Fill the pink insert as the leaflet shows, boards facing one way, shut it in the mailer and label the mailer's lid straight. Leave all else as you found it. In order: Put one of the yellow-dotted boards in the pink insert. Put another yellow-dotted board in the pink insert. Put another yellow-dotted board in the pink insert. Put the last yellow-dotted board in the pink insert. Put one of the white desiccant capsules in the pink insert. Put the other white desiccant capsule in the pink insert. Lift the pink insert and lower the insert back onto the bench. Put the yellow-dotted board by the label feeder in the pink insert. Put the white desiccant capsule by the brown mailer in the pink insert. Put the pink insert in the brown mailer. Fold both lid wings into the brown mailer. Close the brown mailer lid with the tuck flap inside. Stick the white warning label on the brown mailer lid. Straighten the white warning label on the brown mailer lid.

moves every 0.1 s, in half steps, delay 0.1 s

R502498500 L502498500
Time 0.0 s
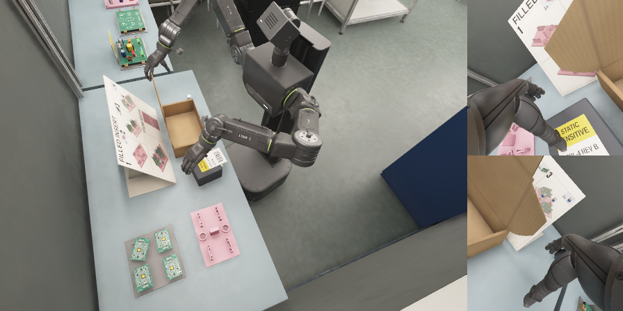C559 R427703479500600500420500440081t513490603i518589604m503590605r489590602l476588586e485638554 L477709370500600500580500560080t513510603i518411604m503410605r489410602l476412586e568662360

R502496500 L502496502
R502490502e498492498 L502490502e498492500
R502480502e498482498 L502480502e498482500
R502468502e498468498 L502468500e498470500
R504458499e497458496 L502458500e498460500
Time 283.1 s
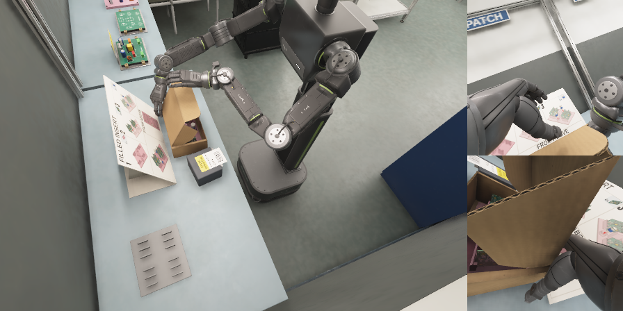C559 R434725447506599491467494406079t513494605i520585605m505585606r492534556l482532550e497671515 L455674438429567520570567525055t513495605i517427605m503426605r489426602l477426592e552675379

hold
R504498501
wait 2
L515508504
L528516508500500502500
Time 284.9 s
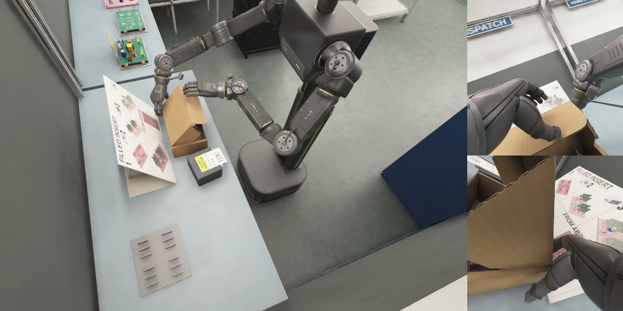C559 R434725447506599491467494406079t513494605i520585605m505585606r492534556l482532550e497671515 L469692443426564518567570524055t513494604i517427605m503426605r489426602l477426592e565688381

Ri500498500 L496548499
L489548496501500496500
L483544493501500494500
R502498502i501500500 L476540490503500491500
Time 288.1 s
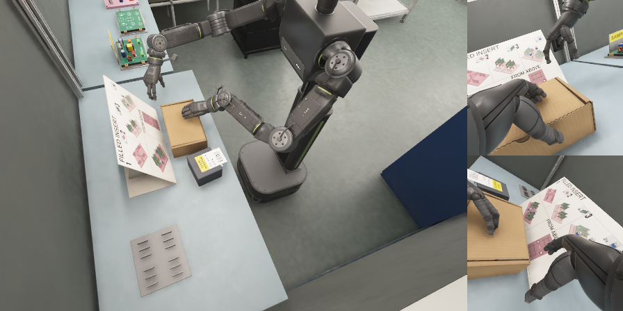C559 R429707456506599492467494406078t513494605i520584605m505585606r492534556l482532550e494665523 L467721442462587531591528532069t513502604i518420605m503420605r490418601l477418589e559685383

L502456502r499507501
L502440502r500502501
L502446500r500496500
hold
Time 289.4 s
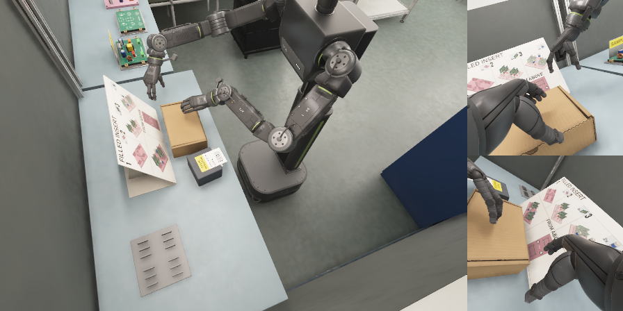C559 R429707456506599492467494406078t513494605i520584605m505585606r492534556l482532550e494665523 L467711442463587532591527532069t513502604i518420605m503420605r489419602l477418589e558682381

hold
Lt500501500i500498500m500499500r500501500
Lt500504500i501495500m501497501r500516498l501507502
Lt500507499i502493499m501494500r501536486l503528501
Lt500507499i502494499m502492500r502543466l506547484
Lt500505499r502531458l505541464
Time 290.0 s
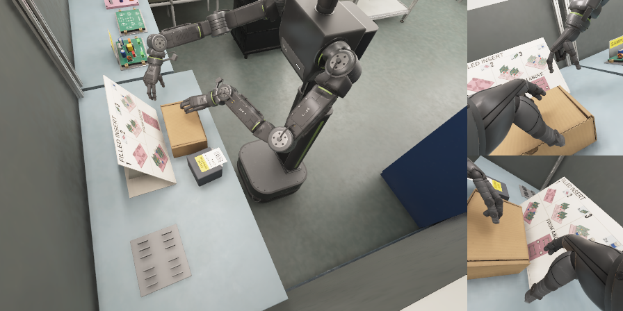C559 R429707456506599492467494406078t513494605i520584605m505585606r492534556l482532550e494665523 L467712442463587532591527532079t512506604i519414605m504415605r490445595l479436592e558682381

Lr501513467l503521461
hold
hold
Ll500499497
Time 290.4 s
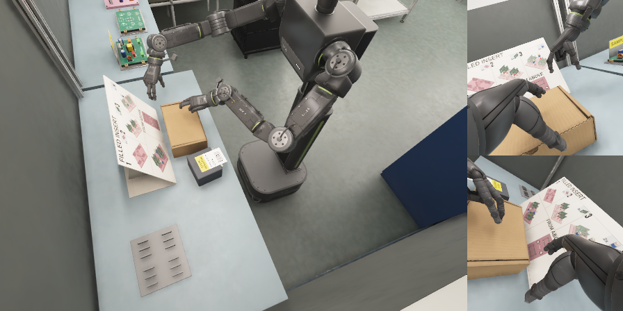C559 R429707456506599492467494406078t513494605i520584605m505585606r492534556l482532550e494665523 L467712442463587532591527532080t512510603i520411604m505411605r491466556l482468552e558682381

R499492496496500503500t500504500i500496500m500497500 L507494493498502502500t500491501i500506501m500504500r501500500
R490474485487498506500t500509500i500490500m500492500 L522482470496508513500t500486501i500512501m500510500
R480460475475496510500t500511500i500488500m500489500 L536474444494516523500t500485501i500514501m500512500e553486437
R475462468468494513500t500510500i500489500m500489500 L547482422493522533500t500487500i500511500m500512500e581486421
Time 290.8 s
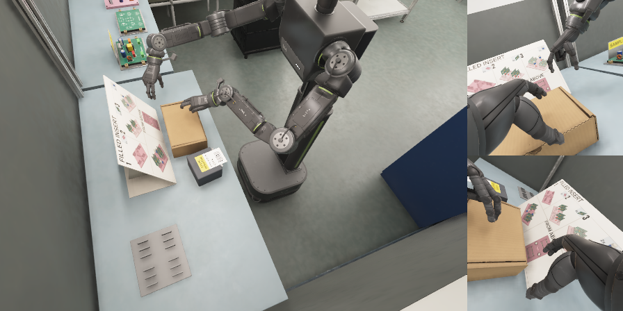C559 R427704454504599486468488406062t513502605i520575605m505578606r492534556l482532550e494664522 L469709439459586531590533529064t513498604i520422606m505419605r492466556l482467550e561681376

R480472465462492516500t500510500i500488500m500489500 L555494409492524540500t500487500i500511500m500512500e601490421
R495488468460492518500t500511500i500490500m500488500 L564508401490522542500t500486500i500510500m500512500
R517500477458492519500t500509500i500495500m500495500 L575514399484518543500t500488500i500511500m500512500
R543512491458492519500t500503500i500497500m500494500 L592522401478508542500t500496500i500510500m500512500
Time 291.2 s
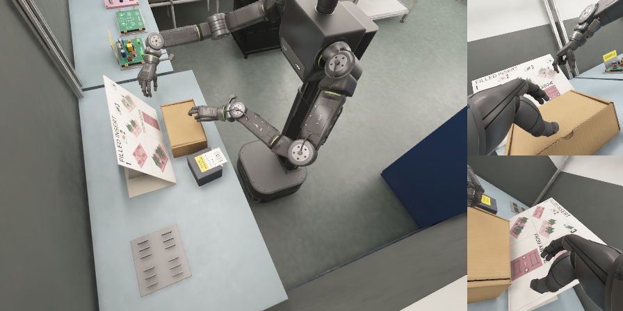C559 R424701449497595468474469409040t513512605i520564605m505566606r492534556l482532550e494666519 L476709425447578533584551517039t512485604i520434606m505432605r492466556l482467550e574680367

R567520502458492517500t500503500 L603524409474494539500t500497500i500506500m500505500
R586528509458492517500t500502499i500497500m500496499r500500499e570590560 L607528419473482533500t500498500i500504500m500505500e650532517
R589528510462492516500t500500499i500499500m500499500e573580551 L605528431472472529500t500497499i500502499m500501499e634524526
R564522508473494510500t500501500 L600528442473464524500t500501500i500501500m500501500
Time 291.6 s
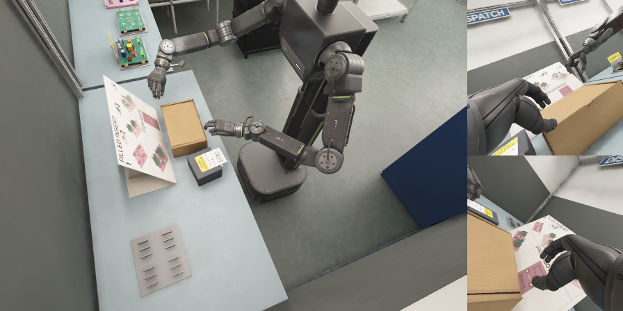C559 R434704448490584447482446418033t513516604i520561605m505562605r492534556l482532550e502678526 L492712410431569521572569511026t512480604i520442606m505440605r492466556l482467550e599685364

Ri500501500 L596526451475460520500t500498500i500502500m500501500
R512506502494498501500 L592524455477458520500t501492498i500505499m500504499r500500498l500500499
L586524456476456518500t500501500i501500500m500500501r500500499l501500500
L576526454476458518500t500501500i500498500m500500501r499500500l501500500
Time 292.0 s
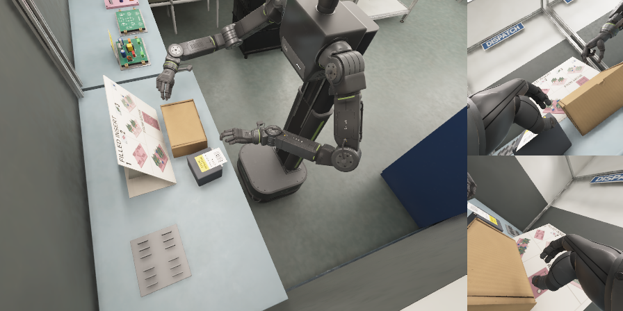C559 R440706448489579440486439422033t513516605i520562605m505562606r492534555l482532550e509685531 L507716401422562496561578515019t513476604i520445605m505443605r492466555l482467550e616686368

L553530451478462516500l500500501
L511530452486474512500i500499500r500500501
L479526457m500500499
L471516472496492503500
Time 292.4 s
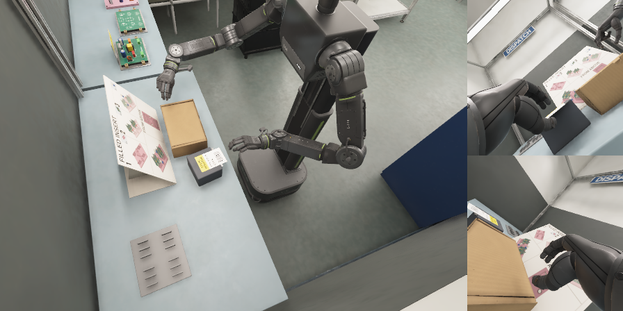C559 R440706448489579440486439422033t513517605i520562605m505562606r492534555l482532550e509685531 L513720392419554475551584517024t513479604i520442605m505442606r492466555l482467550e623688373

hold
L495502497
hold
L502500500500500500500
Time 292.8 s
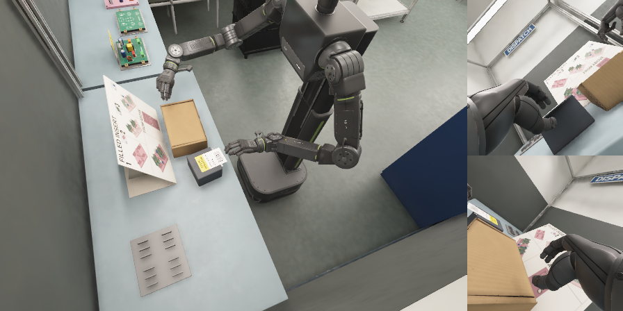C559 R440706448489579440486439422033t513517605i520562605m505562606r492534555l482532550e509685531 L510722389420553473550585517024t513479604i520443605m505442605r492466555l482467550e620690374

hold
hold
L502498502
L502498502
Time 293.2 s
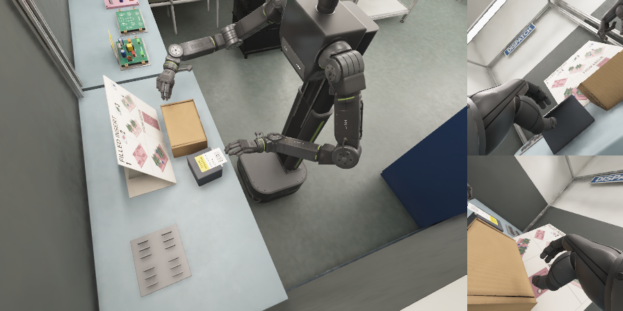C559 R440706448489579440486439422033t513517605i520562605m505562606r492534555l482532550e509685531 L510722389420553473550585517024t513479604i520443605m505442605r492466555l482467550e620690374

hold
L503498504
hold
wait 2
L489500496
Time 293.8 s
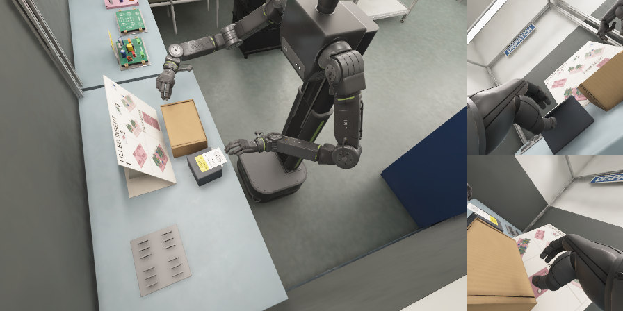C559 R440706448489579440486439422033t513517605i520562605m505562606r492534555l482532550e509685531 L510722390420553473550585517024t513479604i520443605m505442605r492466556l482467550e620690374

L478500489
L469500485e473504494
L469498483
L471500484
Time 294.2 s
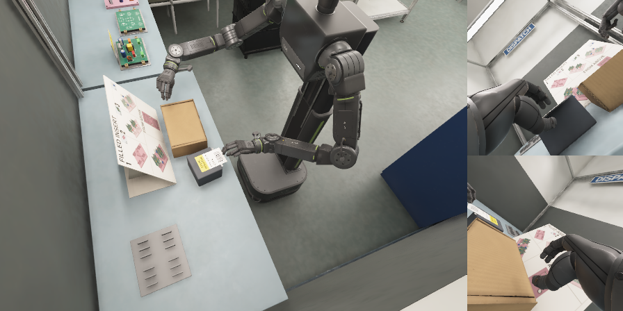C559 R440706448489579440486439422033t513517605i520562605m505562606r492534555l482532550e509685531 L507722388420553473550585517024t513479604i520443605m505442605r492466556l482467550e618691374

L473498484
L482498491
hold
hold
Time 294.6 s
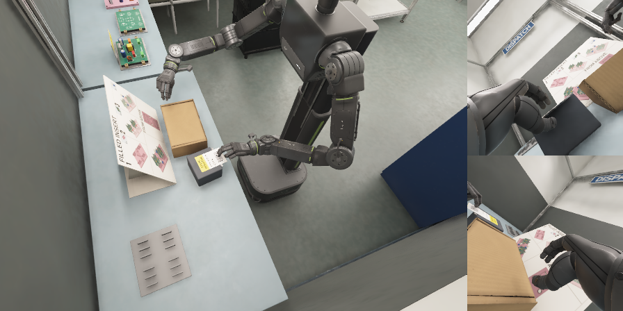C559 R440706448489579440486439422033t513517605i520562605m505562606r492534555l482532550e509685531 L502722386420553473550585517024t513479604i520443605m505442605r492466556l482467550e614691374

L500498500
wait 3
Lt500498500i500502500m500502500
Lt500496500i500505500m500504500
hold
Lt500497500i500505500m500504500
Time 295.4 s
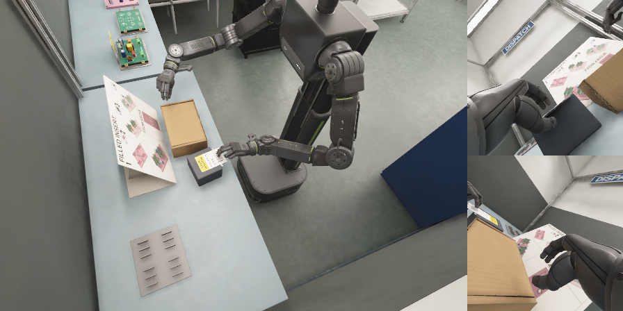C559 R440706448489579440486439422033t513517605i520562605m505562606r492534555l482532550e509685531 L502722385420553473550585517021t513477604i520444605m505444605r492466556l482467550e614692374

Lt500497500i500505500m500504500
Li500505500m500504500
Lt500497500i500505500m500504500
Lt500497500i500505500m500504500
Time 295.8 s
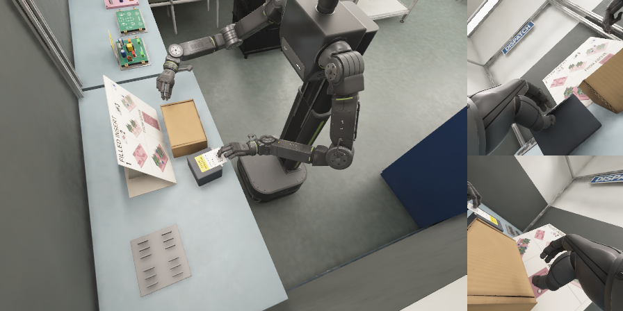C559 R440706448489579440486439422033t513517605i520562605m505562606r492534555l482532550e509685531 L502722385420553473550585517011t513474604i520450605m505448605r492466556l482467550e614692374

Lt500497500i500505500m500504500
Lt500497500i500505499m500505500
Lt500497500i500501499m500505500
Lt500496500m500505500
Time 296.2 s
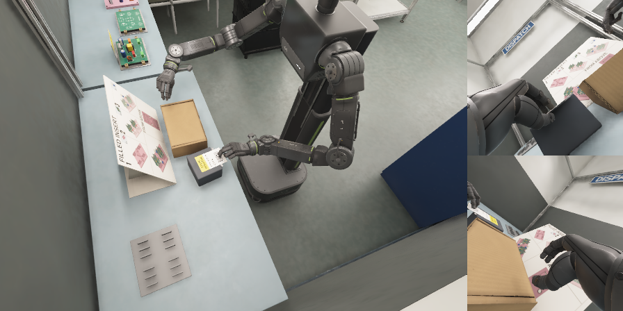C559 R440706448489579440486439422033t513517605i520562605m505562606r492534555l482532550e509685531 L502722385420553473550585517004t513471604i521455606m505453605r492466556l482467550e614692374

Lt500499500i499502500m500501500
Lt500495498i499505499m499503498r500500499l500500499
Lt501490496i498507498m499505496r500500497l500500498
Lt501489496m499506496l501500498
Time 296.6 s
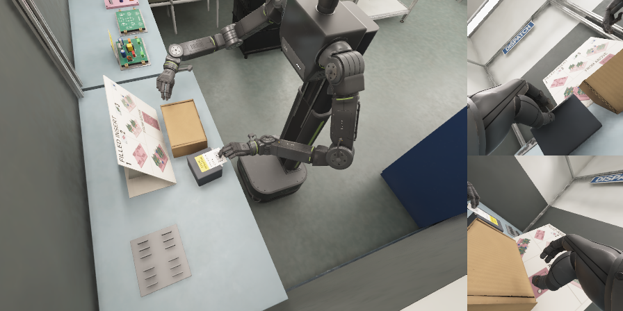C559 R440706448489579440486439422033t513517605i520562605m505562606r492534555l482532550e509685531 L502722385420553473550585517002t513470605i520455606m505454606r492466555l482467550e614692374

L502498502l501500498
L509484505t501491497r500500498l501500498
L515466508i498506497r500500498
L524446512i498507497m500504498r500500498l500500498
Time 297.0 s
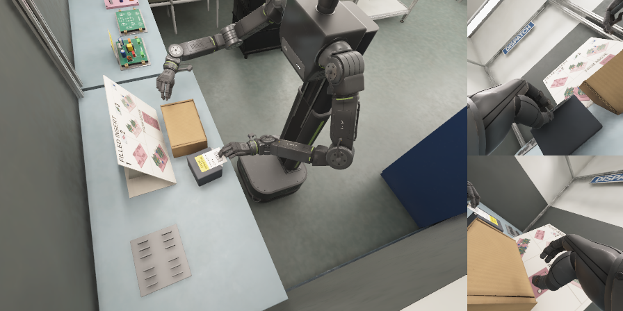C559 R440706448489579440486439422033t513517605i520562605m505562606r492534555l482532550e509685531 L502721385420553473550585517000t513467603i520456606m505456604r492466552l483467548e614691374

L533428517r500500498l500500498
L535416519
L538408522m500503499r500500498l500500498
L547404529e530462473
